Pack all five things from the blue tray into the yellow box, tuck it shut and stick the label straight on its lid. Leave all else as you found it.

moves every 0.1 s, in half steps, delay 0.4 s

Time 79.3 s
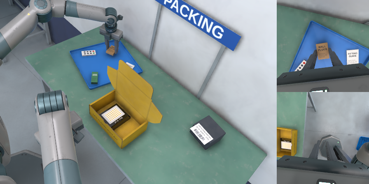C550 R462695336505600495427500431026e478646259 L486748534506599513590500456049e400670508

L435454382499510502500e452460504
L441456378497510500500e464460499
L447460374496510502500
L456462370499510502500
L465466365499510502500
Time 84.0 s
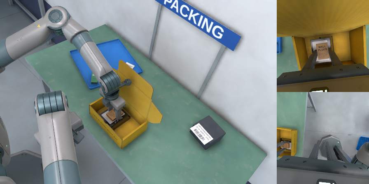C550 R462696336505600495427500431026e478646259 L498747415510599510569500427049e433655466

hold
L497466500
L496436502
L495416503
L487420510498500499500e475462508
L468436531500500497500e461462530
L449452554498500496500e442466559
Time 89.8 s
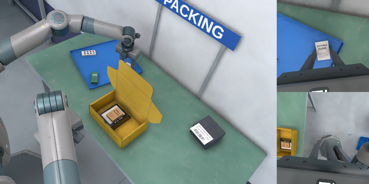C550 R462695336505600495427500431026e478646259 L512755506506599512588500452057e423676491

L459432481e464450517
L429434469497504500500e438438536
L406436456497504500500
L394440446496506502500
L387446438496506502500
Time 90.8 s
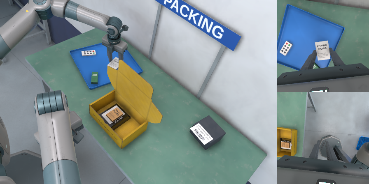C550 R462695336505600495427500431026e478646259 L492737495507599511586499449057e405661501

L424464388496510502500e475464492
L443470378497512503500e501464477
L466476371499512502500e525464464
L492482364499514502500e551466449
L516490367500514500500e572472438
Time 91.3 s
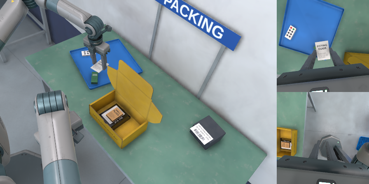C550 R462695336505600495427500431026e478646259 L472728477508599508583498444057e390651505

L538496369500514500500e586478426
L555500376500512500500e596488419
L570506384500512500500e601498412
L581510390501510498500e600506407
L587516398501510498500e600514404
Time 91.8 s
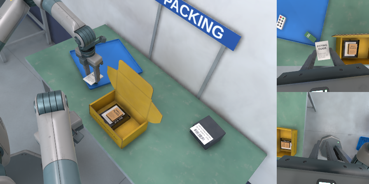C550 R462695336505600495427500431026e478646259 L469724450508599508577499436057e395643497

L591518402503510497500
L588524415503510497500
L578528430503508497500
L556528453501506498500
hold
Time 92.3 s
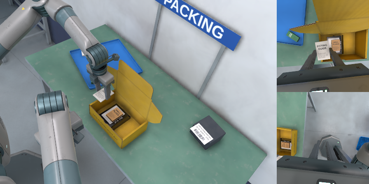C550 R462695336505600495427500431026e478646259 L485726427508599509572500431057e415641479

L511506491
hold
hold
hold
L499522502
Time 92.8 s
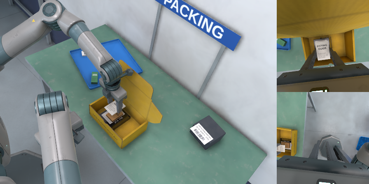C550 R462696336505600495427500431026e478646259 L498731415509599510569501427057e429647465

L497544503
L496560502e514526502
L497558500
L497548500
L497540500
L497526500
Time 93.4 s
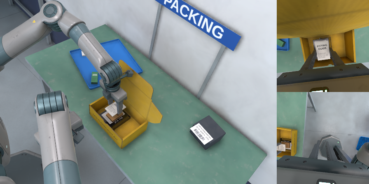C550 R462695336505600495427500431026e478646259 L498734415510599510569500427057e430649465

L497512500501500498511
hold
hold
hold
hold
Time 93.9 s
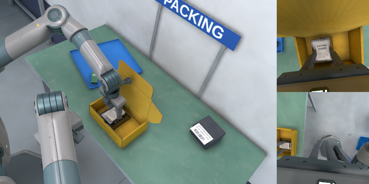C550 R462696336505600495427500431026e478646259 L498744415510599509569500427057e433653465

hold
hold
hold
L497498503
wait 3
L497466500
L496438502
L491422508497496497500
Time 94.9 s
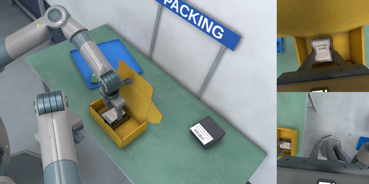C550 R462695336505600495427500431026e478646259 L498745415510599510569500427068e433653465

L480432520497490495500e465462523
L460446547492480488500e441460554
L441458573489472482500e415460585
L422468594487464481500e394466606
L412476604486460483500e384476611
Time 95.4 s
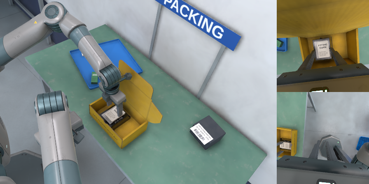C550 R462695336505600495427500431026e478646259 L498736416511599510569500428068e431650466

L411482608486456486500e382486607
L411488611488456490480e382496599
L419494617490454497500e389504587
L423500624492452503500e402512575
L435510631495448512500e425518557
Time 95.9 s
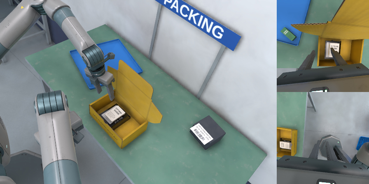C550 R462695336505600495427500431026e478646259 L484729432521598506583485446068e412642482

L448520635499448520500e452520541
L467534635505450525500e487524521
L483546625509454529500e518526507
L492558596510464525500e534528500
L498560564509474518500e539538504
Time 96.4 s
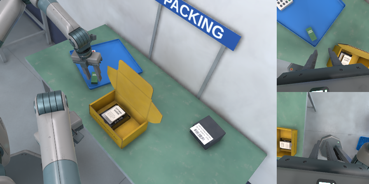C550 R462695336505600495427500431026e478646259 L469729457519598506596483478048e390642500

L500544534e527532505
hold
hold
L498500499
hold
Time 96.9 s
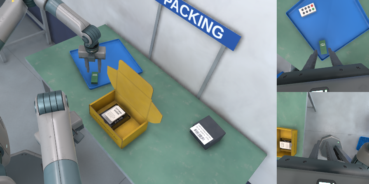C550 R462695336505600495427500431026e478646259 L466739478500599513600499505048e390648503

hold
hold
hold
L498498499
hold
hold
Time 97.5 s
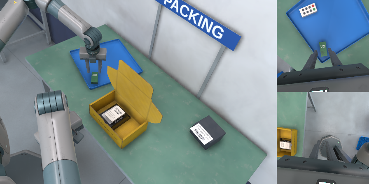C550 R462695336505600495427500431026e478646259 L466741479499599514600500506048e392650504

L498522499
L498544499500500500497
L498560499
L498558499500500500497e518544513
L497552500e514546514
L497540500500500500497e510544516
L497526500
L497512500500500500497
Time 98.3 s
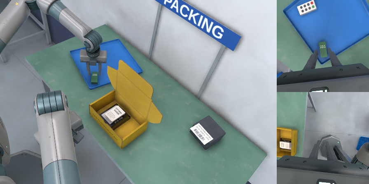C550 R462695336505600495427500431026e478646259 L466747479499599514600500506045e394653504

hold
L498500499498500499497
hold
L498498499500500500497
L498484499500500500500
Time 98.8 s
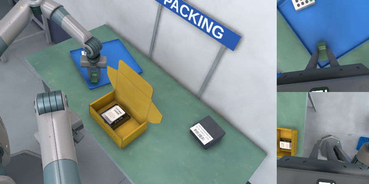C550 R462695336505600495427500431026e478646259 L466755479499599514600501506036e395660507

L498460499
L492436485497506495500
L484426463493512489500
L479424432491520482500
L480430404488526477500e459464502
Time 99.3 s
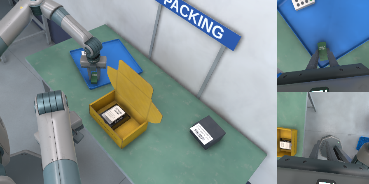C550 R462695336505600495427500431026e478646259 L466755479499599514600501506034e395660507

L489436386490532475500e475468495
L501442375490534475500e497470485
L518450371493536478500
L536456371497536482500
L551464375500536487500
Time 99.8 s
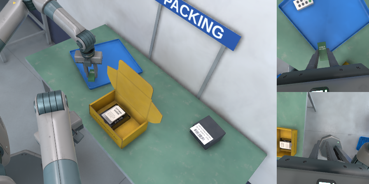C550 R462695336505600495427500431026e478646259 L464741470509599510600492497034e388654508

L566470380503534490500e587478432
L573478386505534494500e593482422
L581482393507532498500e599486411
L585486397509532502500
L590490401510530506500
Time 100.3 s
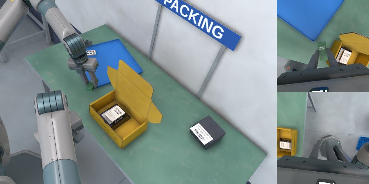C550 R462695336505600495427500431026e478646259 L469731444525597502593477473034e393648501

L593494406512530510500
L595498410514528512500
L596500411514528514500e600528373
L597506414514528514500e597536362
L587512422513528516500e586542365
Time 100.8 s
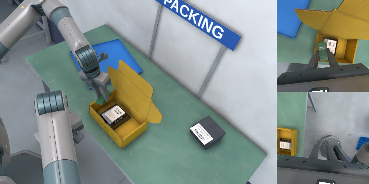C550 R462695336505600495427500431026e478646259 L486727422525597502585479451034e414645483

L574520434511526515500
L552520455509518511500
L528514476505510504500
hold
hold
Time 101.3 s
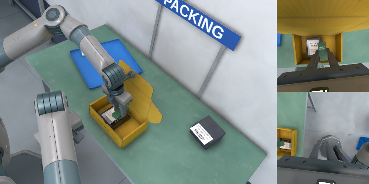C550 R462696336505600495427500431026e478646259 L507728404514599507574494433034e435651457

hold
hold
L497522500
L497548500
L496578502
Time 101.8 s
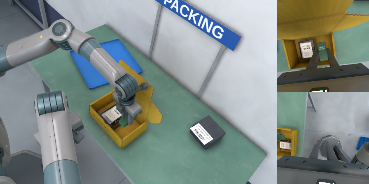C550 R462695336505600495427500431026e478646259 L513731398510599509569500427034e441656446

L497592503e519548503
L497590503
L497576500
L497558500
L497542500
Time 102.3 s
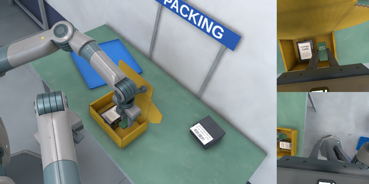C550 R462695336505600495427500431026e478646259 L513738398510599509569500427034e443659447

L497526500
L497512500500500500511
hold
hold
hold
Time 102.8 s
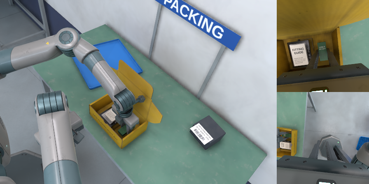C550 R462695336505600495427500431026e478646259 L514753398510599509569500427034e445667448

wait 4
L497498503
hold
hold
L496464502
L497428500e490464494
L497396500e485448490
L496388502e482444490
L490406512500502500500
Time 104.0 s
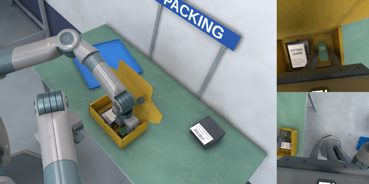C550 R462695336505600495427500431026e478646259 L513755398510599509569500427045e446668448

L481432528501504498500
L462456557501508498500
L443472585503510497500
L429480605503510497500e439472611
L421486614503512497500e430474616
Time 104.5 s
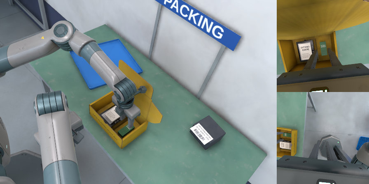C550 R462695336505600495427500431026e478646259 L513736399510599510568500427045e442658448

L419490617503512497500e423480615
L417492616503512497500e418490614
L417494616501512498500e412496612
L417496616501514498500e409502607
L419498620503514500500e405506603
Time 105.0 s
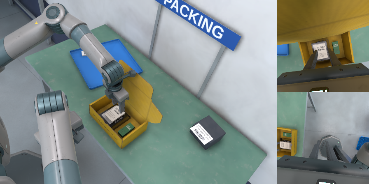C550 R462695336505600495427500431026e478646259 L501731418514599510563499422045e432652466

L419500620503514500508e403514599
L423502621502514501500e400520593
L425502622502514501500e396526588
L429504623502514501500e394530581
L432506626502514501500e394534575
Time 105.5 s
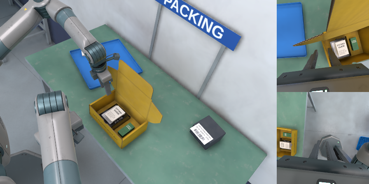C550 R462695336505600495427500431026e478646259 L484731442517598510555499416048e412650489

L436508627500514503500e395538568
L439510630500514503500e398542561
L445510629500514503500e403540552
L448512632500512503500
L454512634500512503500
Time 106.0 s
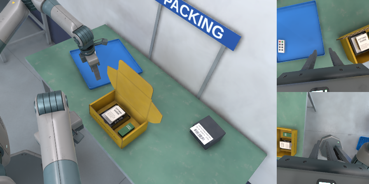C550 R462695336505600495427500431026e478646259 L469731467518598509546500411053e390655507

L458514635499512504500
L464514635499512504500
L467514635502512504500e450532518
L471516636502512504500e463528513
L475518631500512503500e474522509
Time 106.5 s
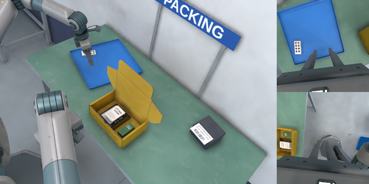C550 R462695336505600495427500431026e478646259 L458734494517598506537500407053e369664518

L480524609500510503500e485526508
L485526582500508503500e495522506
L491518548
L496508523
hold
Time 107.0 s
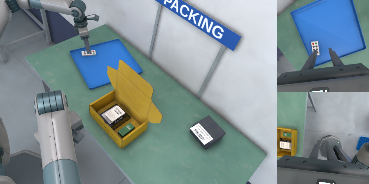C550 R462695336505600495427500431026e478646259 L452738522514599504528500404053e358671522

hold
hold
hold
hold
L500498497
L500498494
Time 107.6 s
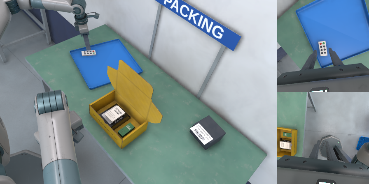C550 R462695336505600495427500431026e478646259 L451741531513599503526500403053e356674523

hold
hold
L500496497
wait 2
L497520500
L496544499500498500497
L494560500
L496560499
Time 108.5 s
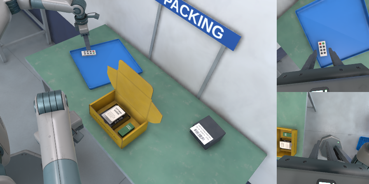C550 R462695336505600495427500431026e478646259 L451741530513599504526500403053e357674523

L497550497501500498497
L497540497
L498524499500500500497
Le506502500
L498502499500500500497
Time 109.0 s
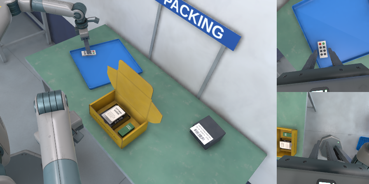C550 R462695336505600495427500431026e478646259 L450749531513599504527500404050e357677524

hold
L498496499500500500497
L498498499
hold
hold
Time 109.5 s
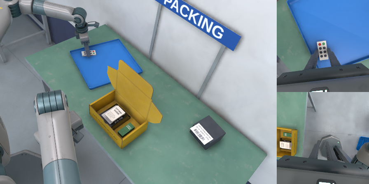C550 R462695336505600495427500431026e478646259 L450755531513599504527500404041e357679524

L498486499
L498462496
L498446480500498500500
L496442452500496500500e500472494
L496448421500494500500e504468493
L497454392500492500500e511464491
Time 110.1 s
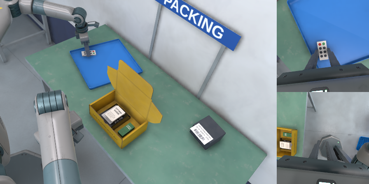C550 R462695336505600495427500431026e478646259 L450755531513599504527500404040e357679524

L501460375499490502500
L505464365499490502500
L510468362499490502500
L515468363499490502500e561460478
L520470362499488502500e570454473
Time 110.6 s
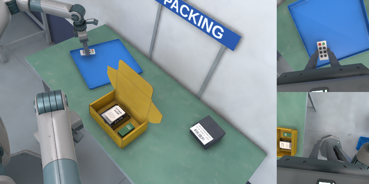C550 R462695336505600495427500431026e478646259 L450745520513599504529500404040e356674523

L525472363499488502500e578452467
L532474364499488502500e589454460
L538474366499488502500e596454453
L543476369497488500500e600454444
L549478371497488500500
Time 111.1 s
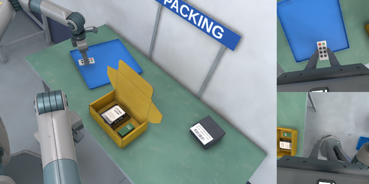C550 R462695336505600495427500431026e478646259 L453738495512599505536500407040e366666520

L556478372498488499500
L562478374500488500500
L567480378500488500500e609468415
L571482382500486500500e606472409
L576484386498486499500e602480405
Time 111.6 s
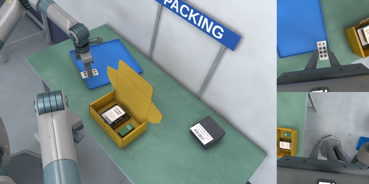C550 R462695336505600495427500431026e478646259 L462733465511599506545500411040e385656510

L580486387498486499500e598486400
L583490390500488497500e594492396
L586490392500488497500e592500392
L589492395500488497500e588506388
L591494396500488497500e583512384
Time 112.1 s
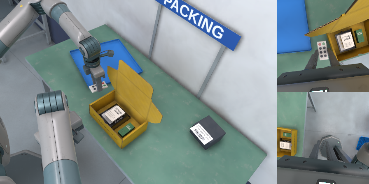C550 R462695336505600495427500431026e478646259 L477729440509599507554501416040e408649492

L591498396500486497500e578518380
L591502396501486496500e575526378
L583508405501488496500e566530383
L570518421501490496500
L548520444500492497500
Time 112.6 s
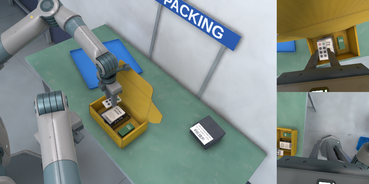C550 R462696336505600495427500431026e478646259 L495728418509599508561501421040e427648469

L526514470
hold
L501500498
hold
hold
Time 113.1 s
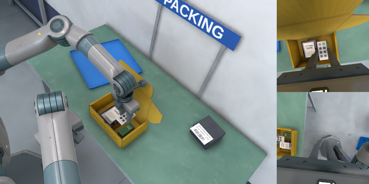C550 R462696336505600495427500431026e478646259 L512730399509599510568501426040e440654447

hold
hold
L496498505
hold
L496498505
hold
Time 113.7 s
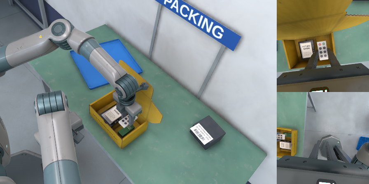C550 R462695336505600495427500431026e478646259 L514731398510599509568500427040e441655445

hold
hold
L497528500
L497560500
L496586502e517542504
L497588500
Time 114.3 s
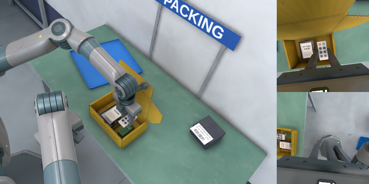C550 R462695336505600495427500431026e478646259 L513731398510599509568500427040e441655446

L497576500
L496556499
L496534502
L499514502501500498510
hold
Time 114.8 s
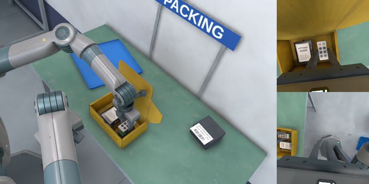C550 R462695336505600495427500431026e478646259 L514745398510599510568500427040e443660447

L497500500
hold
hold
hold
L497464500
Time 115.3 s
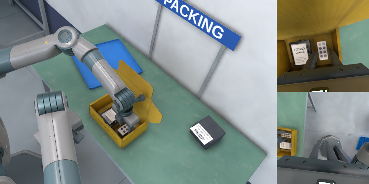C550 R462695336505600495427500431026e478646259 L513751398510599510568500427050e445664447

L497432500
L496400502498502499500e484452494
R502498504 L492390506499508502500
R528496519500500497500 L478392520499524502500
R561494536 L459398536499540502500
R594494554498502496500e533506544 L439404550499556502500
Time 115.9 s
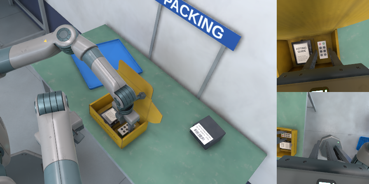C550 R462696336505600495427500431026e478646259 L513745398510599510568500427050e444662447

R613494565e536506554 L424408561499566502500
R622494570500502494500e538506561 L416412565499570502500
R626494571e539508565 L412416569499574502476
R628496572500500494500e538506569 L415418575499576502500
R626496574500500494500e537506576 L422420583500578500500
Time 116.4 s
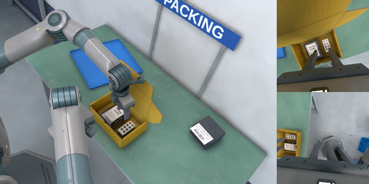C550 R473695342506600495427501432026e481646263 L507723404512599507549500413050e437651454

R623498578e528494581 L431424594500578500500
R622496582501500496500e521484586 L442428603500578500500
R619496586e519484595 L458436614500576497500
R618494587e521492605 L473446621500574497500
R615494590501500498500e524502617 L489458627500570497500
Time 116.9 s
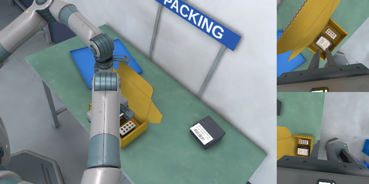C550 R499694357507600494427501432026e489647277 L490706419514599499497500400026e421646476

R612492593e523508627 L501470625500566497500
R609492598502500501500e518512639 L509490607500556494500
R603494598e512516647 L509504582501544496500
R586502587503498500500e508520636 L505510549501526496500
R568510568503498500500
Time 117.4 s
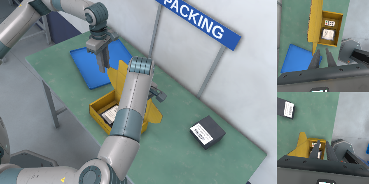C550 R523693375507600494426501432026e493645297 L483695443513599491447500415026e407650493

R542510541 L499502504501504498500
R518506518501500498500
hold
hold
L498498499
